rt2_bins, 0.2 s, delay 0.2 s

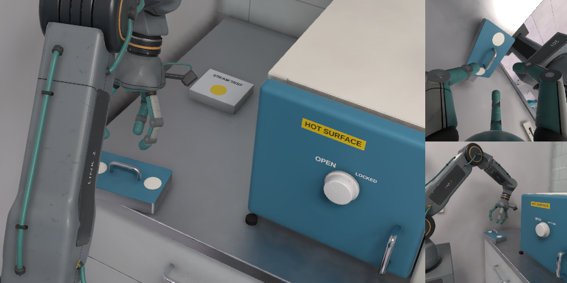R 475 159 119, -41 -6 -91, -90 -18 41, 66, tips 0 -41 143, 36 21 143, -36 20 143. Camera -285 -407 930, 67 35 -66, 50 -87 4

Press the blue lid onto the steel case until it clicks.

0 131 129 140 128 128 128 135 128 128 128 128 128 128 128 128 128
